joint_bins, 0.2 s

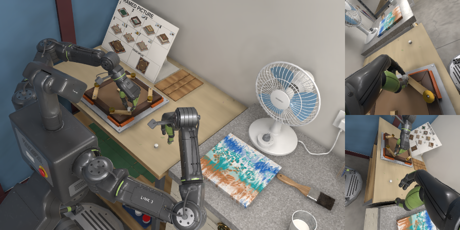R joints 101 76 -62 122 120 -84 -6, 332 -238 197, 0 0 -100, 49 87 0, 31, tips 15 24 124, 23 70 125, 6 70 125, -10 41 66, -21 39 59. L joints 95 46 -84 115 101 -60 -6, 408 66 74, 0 0 -100, -26 96 0, 4, tips 15 -34 124, 16 -61 125, 7 -45 62, -10 -43 56, -22 -42 51. Torso joints 269. Base. Camera -357 -825 1191, 55 46 -70, 70 -71 8

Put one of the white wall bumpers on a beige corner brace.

128 128 128 128 128 128 128 82 128 128 128 128 128 128 128 128 128 128 128 128 128 128 128 130 128 124 128 128 131 128 0 128 128 128 128 128 128 128 128 128 128 128 128 128 128 128 128 128 128 128
